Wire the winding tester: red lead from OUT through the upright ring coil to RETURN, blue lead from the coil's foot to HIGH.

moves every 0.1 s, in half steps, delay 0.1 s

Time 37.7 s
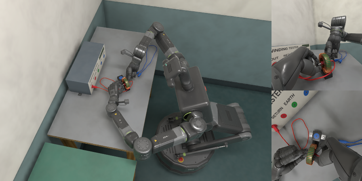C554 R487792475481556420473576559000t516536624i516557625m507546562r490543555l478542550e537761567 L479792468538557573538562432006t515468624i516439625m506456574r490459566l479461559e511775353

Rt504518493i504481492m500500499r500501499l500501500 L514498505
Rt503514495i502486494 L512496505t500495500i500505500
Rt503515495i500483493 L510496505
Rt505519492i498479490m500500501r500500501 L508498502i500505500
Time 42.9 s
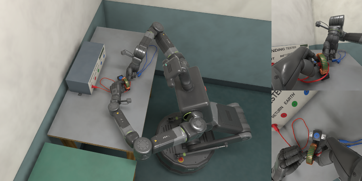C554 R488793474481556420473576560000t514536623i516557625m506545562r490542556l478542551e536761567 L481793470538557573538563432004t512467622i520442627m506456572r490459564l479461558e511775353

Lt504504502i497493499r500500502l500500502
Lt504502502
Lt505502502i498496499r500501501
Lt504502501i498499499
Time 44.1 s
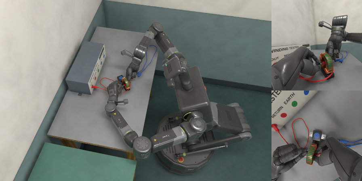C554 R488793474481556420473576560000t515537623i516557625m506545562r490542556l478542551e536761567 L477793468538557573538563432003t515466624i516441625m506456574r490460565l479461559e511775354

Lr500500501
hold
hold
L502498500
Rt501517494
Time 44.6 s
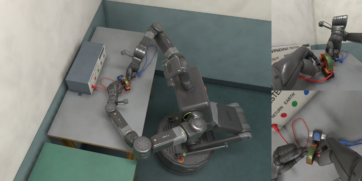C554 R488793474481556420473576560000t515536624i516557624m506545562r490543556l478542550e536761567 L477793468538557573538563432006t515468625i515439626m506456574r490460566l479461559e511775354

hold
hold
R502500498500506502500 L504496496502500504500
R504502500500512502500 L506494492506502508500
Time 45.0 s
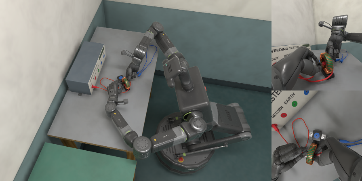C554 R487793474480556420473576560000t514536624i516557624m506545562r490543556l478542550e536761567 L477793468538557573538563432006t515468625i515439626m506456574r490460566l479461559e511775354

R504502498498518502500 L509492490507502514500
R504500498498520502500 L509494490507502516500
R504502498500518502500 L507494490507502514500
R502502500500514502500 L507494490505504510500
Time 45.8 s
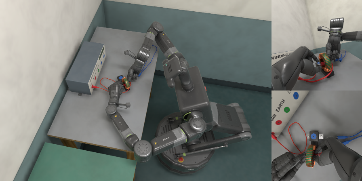C554 R487794475465555424482576563000t514536624i516557624m506545562r490543556l478542550e536760566 L478791466531556576527572436006t515468625i515439626m506456574r490460566l479461559e512779351

L508498498502500500500
L512502501504500502500
L514502503506502502500
L512502505506502502500
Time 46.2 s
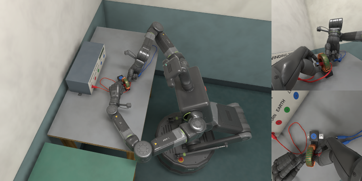C554 R487794475465555424482576563000t514536624i516557624m506545562r490543556l478542550e536760566 L480792467531555577526573437006t515468625i515439626m506456574r490460566l479461559e512781351

L512500507504500502500
L512502507
hold
hold
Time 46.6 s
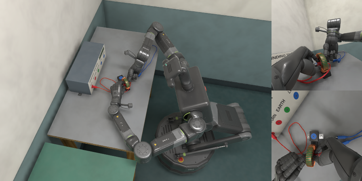C554 R487794475465555424482576563000t514536624i516557624m506545562r490543556l478542550e536760566 L481792468531554579525575439005t514467624i515439626m506456574r490460566l479461559e512783351

Lt501500500i500503500
Li501506500
L504498500
Lt501499500i500502499
Lt502491498i501508497m500500499r500500499l500500499
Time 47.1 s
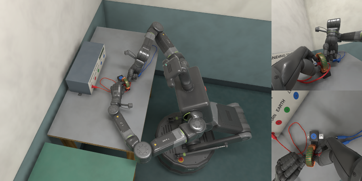C554 R487794475465555424482576563000t514536624i516557624m506545562r490543556l478542550e536760566 L482792468531554579525575439003t514467624i516442626m506456574r490460566l479461559e512783351

Lt503484495i503515494m500500497r500500497l500500497
Lt503480493i503519492l501500497
L502498498502500500500t502487496i502513495m500500497r500500497
Lt502492498i502508498m500500497r500500497l501499498
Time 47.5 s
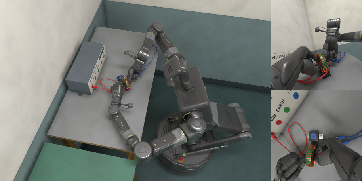C554 R488794475465555424482576563000t514536624i516557624m506545562r490543556l478542550e536760566 L482792468531553579525575439001t514465624i516443625m506456571r490460563l479461556e512784351

Lm500500497l501499498
Li501508497m500500497r500500497l500500498
Lm500500497r500500497l500500498
hold
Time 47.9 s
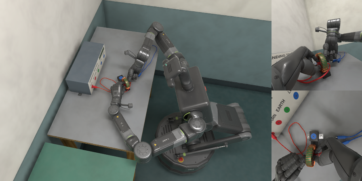C554 R487794475465555424482576563000t514536624i516557624m506545562r490543556l478542550e536760566 L482792468531553579525576439002t514465624i516442626m506456568r491460560l479460554e512784351

Rt501513495i502488496 Lm500500497r499499498l500499498
Rt500505499i500496499
Rt500499500i500501500
Lm500499498r500499499l500499499
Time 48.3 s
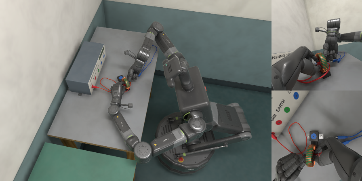C554 R487794475465555424482576563001t514536624i516557625m506545562r490543556l478542550e536760566 L482792468531553579525576439002t514465624i516442625m506456565r490459558l479459552e512784351

Rt500498500i500502500
R502498498i500501500
Lm500500499r500499499
R504498500
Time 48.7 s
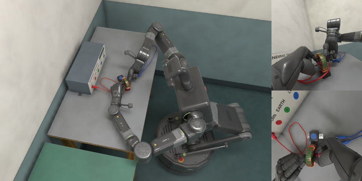C554 R488794475465555424482576563004t514533624i516558624m506545562r490543556l478542550e536760566 L482792468531553579525576439002t514465624i516442625m506455563r490459557l478459551e512784351

hold
R506498500
R508496502t500499500i499502500
R517490511t500496500i499505500m500499504r500498504l501498502
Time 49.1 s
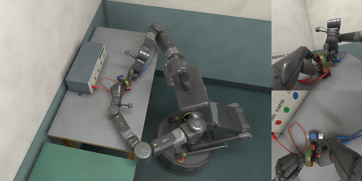C554 R488794475465555424482576563004t514533624i516559625m506545562r490543556l478542550e537760567 L482793468531553579525575439002t514465624i516442625m507455563r490458556l478459551e512784351

R529478520t501495500i499505500l500498505
R537456526i499504501m500499508r500498507l500499504
R541434528i500503501m500500505l500499506
R535420522m500500503r500499504
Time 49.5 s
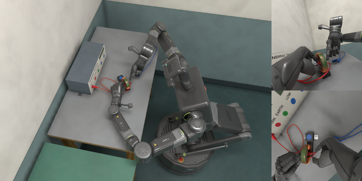C554 R494787480465555424482576563011t514528624i515565625m506544569r490541561l478540555e541761569 L482792468531553579525576439002t514465624i516442625m507455563r490458556l478459551e512784351

R525420513m500500502r500500502l501499504
R514434505m500500502r500500502l501500502 L502498498
R506452500m500500502r500500502
R504474498m500500502
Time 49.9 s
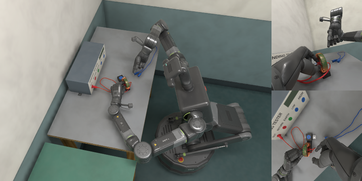C554 R499772483465555424482576563012t514528624i515566626m506544572r490540565l479539559e544757569 L482792468531553579525576439002t515465624i516442625m507455563r490458556l478459551e512784351

R502490498m500500502
Rm500500502
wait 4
R502500500
hold
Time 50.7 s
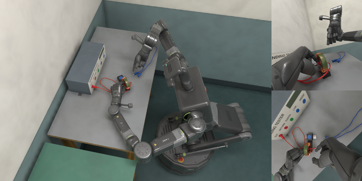C554 R499771483465555424482576563012t514528624i515566626m507543574r490540566l479539560e544757569 L482792468531553579525575439002t515465624i516442625m507455563r490458556l478459551e512784351

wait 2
Rt500499500i499502500
Rt500490502i499512502
Rt500476502i499525501
Rt501469500i500533498
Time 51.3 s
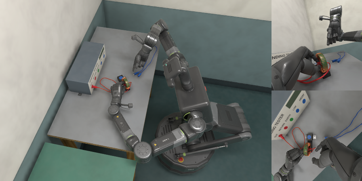C554 R499771483465555424482576563016t514526625i515570626m507543574r490540566l479539560e544757569 L482792468531553579525576439002t515465624i516442625m507455563r490458556l478459551e512784351

Rt501470497i501527496
hold
Rt500490498
hold
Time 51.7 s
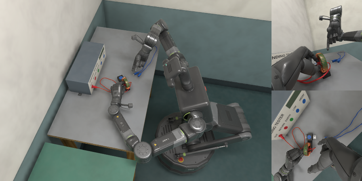C554 R499771483465555424482576563068t515491624i515604624m506543574r490540566l479539560e544757569 L482792468531553579525576439002t515465624i516442625m507455563r490458556l478459551e512784351

hold
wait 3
R488484491t500505502i500489502 L487498489
R469472484502496500500t500510501i500483499 L471498480
R443468481504486502500t500512501i500483495 L461496474t500492497r500499499
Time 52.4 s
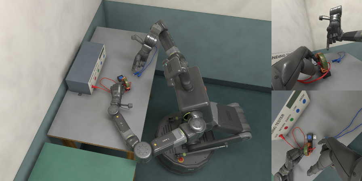C554 R498770483465555424482576563070t515488623i515603624m506543574r490540566l479539560e543756568 L481792468531553579525575439002t515465624i516442625m507455563r490458556l478459551e512784351

R425474480506476504500t500512500i500487488 L457494472500502498500
R419490478508468506500i501488485 L456490472500504496500
R423508474510466509500i501490489 L457486472502504492500
R430532464510468509500t500500497i501490494 L462478470505506488500
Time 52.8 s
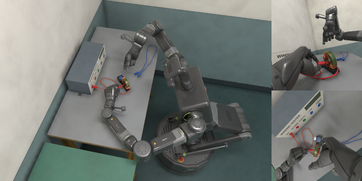C554 R481766478479558421467572561042t515504625i516578611m506543574r490540566l479539560e532754561 L470791461534552578526575439002t515466624i516442625m507455563r490457556l478459551e511783354

R439550453508470508500t500505493i501491498e456506468 L466472470505506486500
R453562443506478506500t501511485i501495500 L471474472503504488500
R471566442504488504500t501511484i501496500 L477478477502504492500
R487554451t500510488i500498500 L489486487
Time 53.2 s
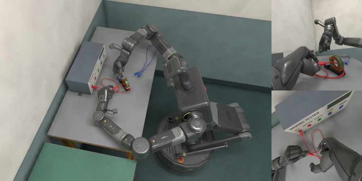C554 R470776469491561421454567558031t516510618i517569607m506543574r490540566l479539560e525755556 L463787456540547578530574440002t515466624i516442625m507455563r490457556l478459551e509782357

R496536466t501509495i500498500
R501516482500500502500t501510499
Rt500501499i500498499
Rt500498500i500499500
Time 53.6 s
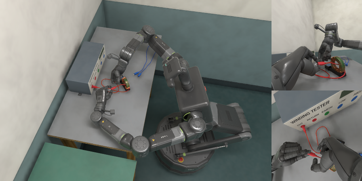C554 R467785462492562422451566557016t517524607i517567608m506543574r490540566l479539560e520757552 L462785455542546578530574440002t515465624i516442625m507455563r490457556l478459551e509781358

Rt500502500i500500501
Rt501503500
Rt501504500i500501500
Rt500502499i500497498
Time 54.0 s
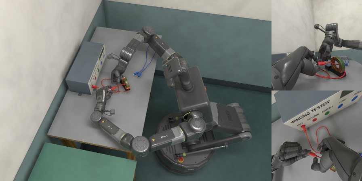C554 R467785462492562422451566557015t517525606i517566608m506543574r490540566l479539560e520757552 L462785455542546578530574440002t515465624i516442625m507455563r490457556l478459551e509781358

R502500496502502502500t500502500i500500499
R500502492504504504500
R501506488508506506500
R501508484509508511500
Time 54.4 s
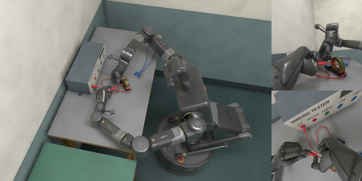C554 R467785461490563423451565559013t517527606i517566607m506543574r490540566l479539560e519756552 L462785455542546578530574440002t515465624i516442625m507455563r490457556l478459551e509781358

R501510482509506511500
R499510482508504506500
R501508488
R502504494502502502500
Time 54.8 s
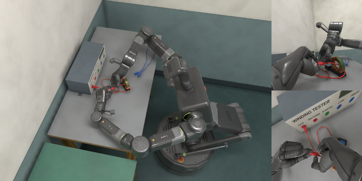C554 R467788458483567427450558565013t517527606i517566607m506543574r490540566l479539560e517754548 L462785455542546578530574440002t515465624i516442625m507455563r490457556l478459551e509781358

hold
R502496498
Rt500504500i500496501
hold
